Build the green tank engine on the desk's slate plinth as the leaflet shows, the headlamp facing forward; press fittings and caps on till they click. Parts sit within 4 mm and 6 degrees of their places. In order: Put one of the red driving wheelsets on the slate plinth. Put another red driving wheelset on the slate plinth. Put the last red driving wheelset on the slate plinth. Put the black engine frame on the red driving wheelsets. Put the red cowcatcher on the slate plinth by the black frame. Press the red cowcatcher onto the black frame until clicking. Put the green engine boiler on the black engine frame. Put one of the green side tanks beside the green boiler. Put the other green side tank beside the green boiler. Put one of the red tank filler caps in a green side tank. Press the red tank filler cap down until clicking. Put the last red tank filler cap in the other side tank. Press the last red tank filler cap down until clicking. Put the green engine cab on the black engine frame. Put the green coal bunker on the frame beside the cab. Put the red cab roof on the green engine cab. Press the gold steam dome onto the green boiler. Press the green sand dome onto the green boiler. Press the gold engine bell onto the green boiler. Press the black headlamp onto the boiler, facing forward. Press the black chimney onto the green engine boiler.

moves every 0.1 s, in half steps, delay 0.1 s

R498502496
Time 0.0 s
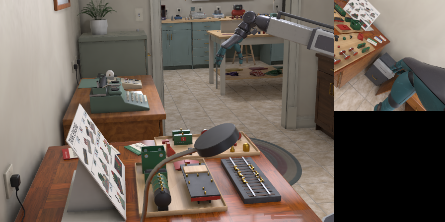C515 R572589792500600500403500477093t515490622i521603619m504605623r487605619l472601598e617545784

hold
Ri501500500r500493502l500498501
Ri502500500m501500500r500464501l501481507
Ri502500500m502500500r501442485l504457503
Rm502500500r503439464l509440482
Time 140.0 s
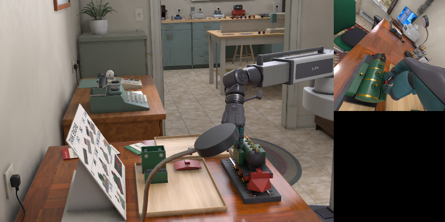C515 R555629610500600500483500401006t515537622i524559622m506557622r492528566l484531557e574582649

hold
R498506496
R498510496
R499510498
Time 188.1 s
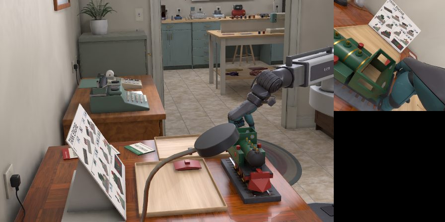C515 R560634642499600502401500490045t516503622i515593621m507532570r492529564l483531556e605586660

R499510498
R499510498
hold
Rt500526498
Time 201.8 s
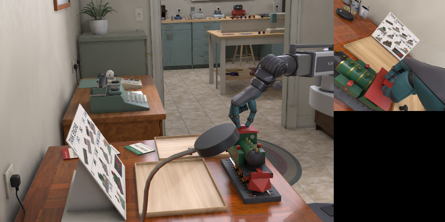C515 R561618630499600500401499486017t515532622i524564623m506564623r493528566l484531557e605573651

Rt500484500i500512500m500515499r499502509
Rt500485500m500510500l499501509
Rt500493500m500503500r500502506l500501506
Rt500501500i500501500r500501504l499502507
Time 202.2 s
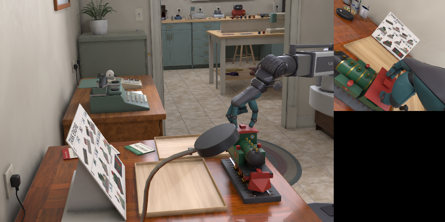C515 R561618630499600500401499486044t515517622i524575623m506577622r492530573l483531563e605573651

Rt500504500i500499500m500498500l500501502
Rl500501502
Rr500501501l500500503
hold
Rl500500502
hold
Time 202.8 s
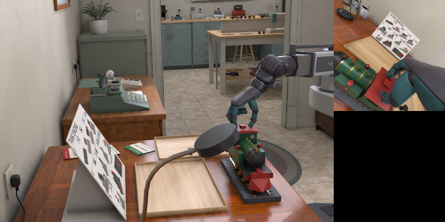C515 R561618630499600500401499486042t515519622i524576623m506576623r492531578l482532569e605573651

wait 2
R499494498
R499476498500502500500
R500466504500508500500
R503470514500514500500
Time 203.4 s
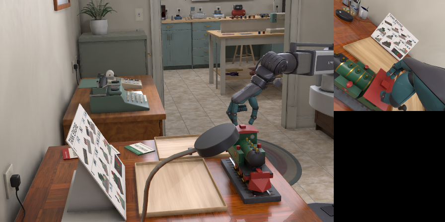C515 R561615630499600499401499487042t515519622i524576623m506576623r492532578l482532570e605571651

R504482522502522499500
R507494532502530499500
R507502537500534500500
R509506540500536500500
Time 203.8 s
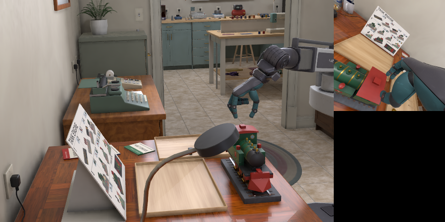C515 R563610636499600500400499506042t515519622i524576623m506576623r492532578l482532570e607566652

R509508540502538499500
R509510540502538499500
R508514538502536499500
R509516540502536499500
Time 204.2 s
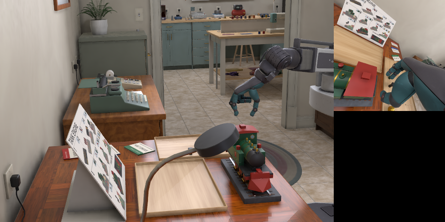C515 R565611644499600499405499530042t515519622i524576623m506576623r492532578l482532570e609567653

R509522540502538499500
R509530540502538499500
R508540538502536499500
R507546541502536499500
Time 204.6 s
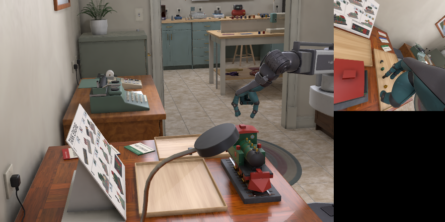C515 R568616655499600500418499557042t515519622i524576623m506576623r492532578l482532570e609570655

R507548541501536497500
R509550540501538497500
R509550540502538499500
R509548540500536500500
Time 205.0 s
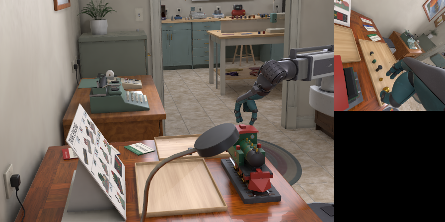C515 R570626664500600500437500577042t515519622i524576623m506576623r492532578l482532570e607578658

R509550540500536500500
R509550540502536499500
R508550538501536497500
R508548538499536498500
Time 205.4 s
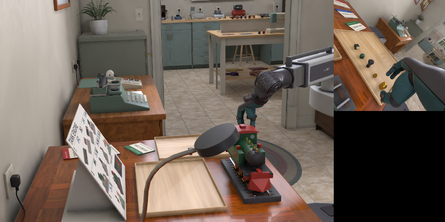C515 R572635672499600500457499590042t515519622i524576623m506576623r492532578l482532570e605586661

R508546538500536500500
R506546535502532499500
R504542527502524499500
R504538516502516499500
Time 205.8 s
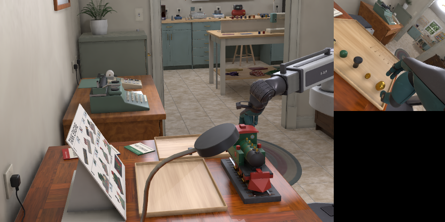C515 R574646681499600500484500599042t515519622i524576623m506576623r492532578l482532570e601594666

R502526508499510498500
R499514503
hold
hold
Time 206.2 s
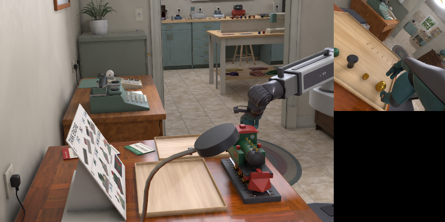C515 R575650683500600500490500599042t515519622i524576623m506576623r492532578l482532570e599598667

R498514496502498499500
R498526496
R498532496503500501500
R499532498
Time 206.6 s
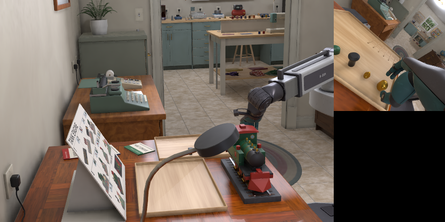C515 R574653683500600500489500599042t515519622i524576623m506576623r492532578l482532570e599600667

R499528498
R497522499
R497516499
R499512498
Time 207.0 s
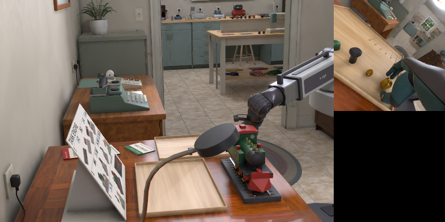C515 R574658683500600501489499599042t515519622i524576623m506576623r492532578l482532570e599605667

hold
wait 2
Rt500503500i500498500m500497500
Rt500506500i500494500m500493500
Rt500509500i500491500m500491500
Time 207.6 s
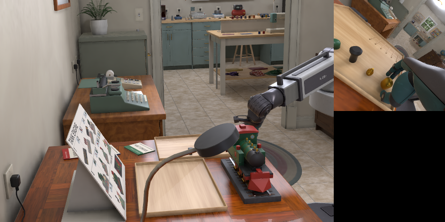C515 R574658683500600501489499599039t515520622i524575623m506574623r492532578l482532570e599606667

Rt500511500i500490500m500489500
Rt500510500i500491500m500495500
Rt500499500i500496500
Rt500505498i499498499m500497498r500499499
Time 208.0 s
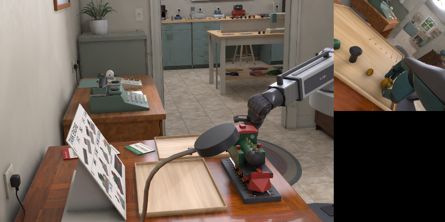C515 R574658683500600501489499599022t515528623i524566623m506566623r492532578l482532570e599606667

Rt501514495i499494498m500492497r500499496l501500497
Rt502515495i499495498m500493497l502499496
Rm500494498r500499496
R499496498t502515495i499492498m500492497r500499496l502499496
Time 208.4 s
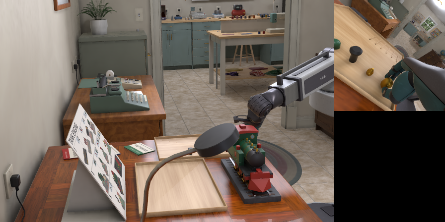C515 R574658683500600501489499599021t515529621i524565623m506565622r492531575l483531567e599606667

R499482498r500499496l501499496
R499472498m500491497r500499496l501499496
R499470498t501516495m499491497r500499496l501499496
R496480497r500499496
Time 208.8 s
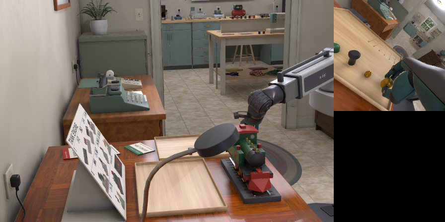C515 R575654683500600501489499599021t516529621i524565623m507565622r492530572l484530563e600602667

R499492498i498491498r500499496
R499502498t501517494m500491497r500499496l500501499
Rr500499496l500501499
Rt501518494l500501499
R498494492500496500500i499490498m500490497r499500497l500501499
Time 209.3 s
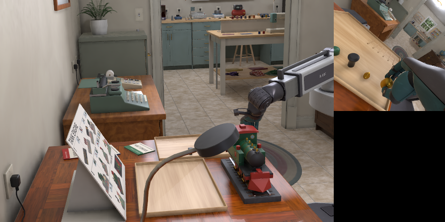C515 R574651683500600501489499599021t516529621i523565623m506564623r492528567l483530559e599600667

R496480479500488500500t501519494l500501499
R494464465500478500500m499490496
R490448453500470500500t502520493m499489496r500501498
R490438445502464499500i498490497m499489495r500501498
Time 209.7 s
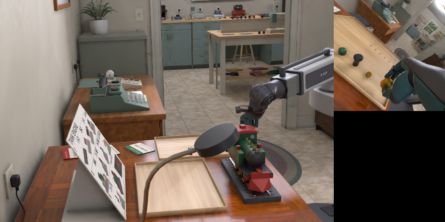C515 R574647679500600501481499598020t515529622i524565623m506564623r492528565l483531557e601596664

R490434440500460500500
R490434440500460500500
R488434441500462500500
R487434439500462500500
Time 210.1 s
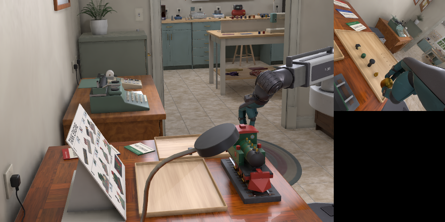C515 R572632668500600501454499589020t516529622i523565623m505564623r492529564l483531557e605584657

R489434438500460500500
R490436440500460500500
R490442440498462501500
R488456441498462501500
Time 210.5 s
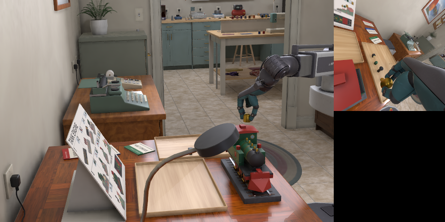C515 R570619657500600502433499574020t516529622i523565623m505564623r492529564l483531557e607572651

R488470441500460500500
R489484438500460500500
R489492438498462501500t501521492
R490496440498462501500
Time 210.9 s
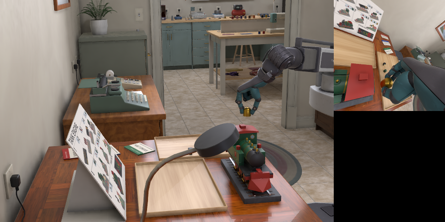C515 R568609643500600502413499549020t516529622i523565623m505564623r492529564l483531557e609565646

R488500441500460500500
R488504441500460500500
R490506440497462499500
R490508440497462499500
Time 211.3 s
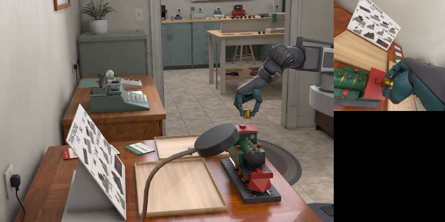C515 R565608630499600502402499522020t515529622i523565623m505564623r492529564l483531557e608564641

R489512443498464501500
R492522453500470500500
R495538462500476500500t500520493
R494548474498484501500
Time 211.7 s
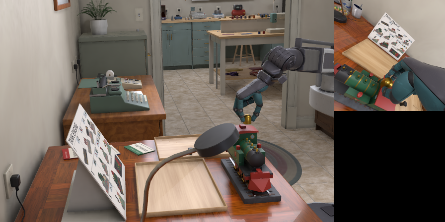C515 R564610619499600502400499496020t515529622i523565623m505564623r492529564l483531557e606566637

R496548487497492499500
R497536495
hold
hold
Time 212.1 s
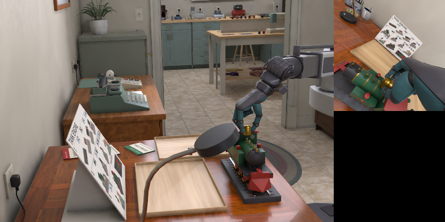C515 R563618616499600501401499489020t515529622i523565623m505564623r492529564l483531557e605573637

hold
R499506498
R499510498
R499512498
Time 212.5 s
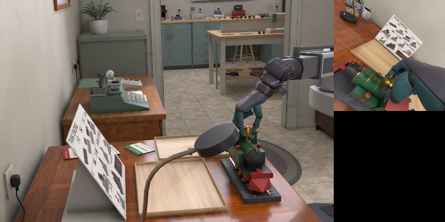C515 R563619616499600500401499489020t515529622i523565623m505564623r492529564l483531557e605573637

R499514498
R499514498
R499512498
R499512498
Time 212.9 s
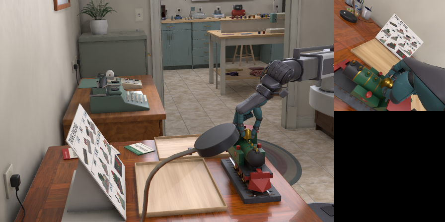C515 R563621616499600500401499489020t515529622i523565623m505564623r492529564l483531557e605575637

R499510498
R498508496
hold
R499504498
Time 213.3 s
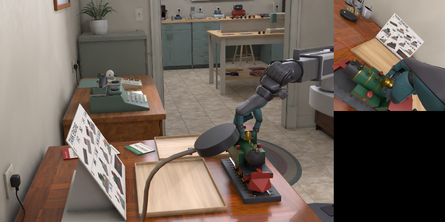C515 R563622616499600500401499489020t515529622i523565623m505564623r492529564l483531557e605576637

hold
Rt502524490i498488497m500487495
R498508496t503531486i498484496m500484493
R498510496t504532485i498483495m500483492
R499512498i498482495m500482492
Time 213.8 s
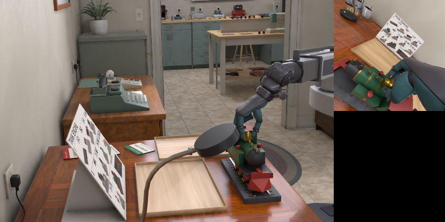C515 R563623616499600500401499489019t515530621i523565623m506564623r492529564l483531557e605577637

R499512498
R499516498
R498520496
R498522496
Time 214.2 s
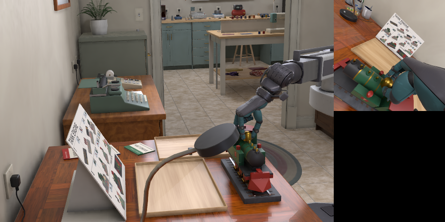C515 R563623616499600500401499489019t515530621i524564623m507564623r492529564l483531557e606577637

R498524496
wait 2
R499516498
R499510498
R499504498
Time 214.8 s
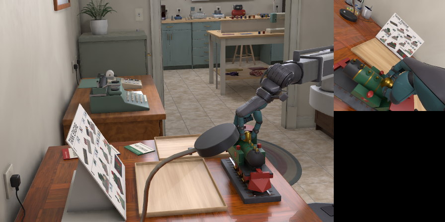C515 R563624616499600500401499489019t515530621i524564623m507564623r492529564l483531557e605578637

R499500498
hold
hold
hold
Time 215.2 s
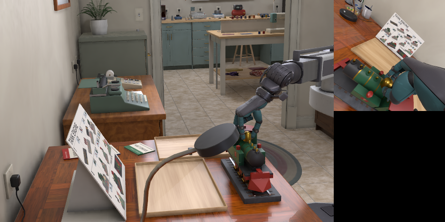C515 R563623616499600500401499489019t515530622i524564623m507564623r492529564l483531557e605577637

hold
Rt502518494i498491498m499491497r500500499
R499504498t499500500i500499500m500501500r500500501
Rt500499500i500501500r499500500
Rr500500499
R498504496t500500499i500501500m500500499r500500499
R498502496t500499500m500501500
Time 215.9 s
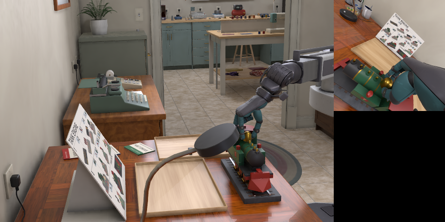C515 R563623616499600500401499489024t515527622i524566623m506566623r492529565l483531557e606577637

R499484498t500496500i500505500m500505500r500500501l500500501
R498462501500502500500t500493500i500507500m500508500r500500503l499501504
R493450508500506500500t500495500i499505500m500506500r499501509l500500506
R486450521500510500500t500498500l500500510
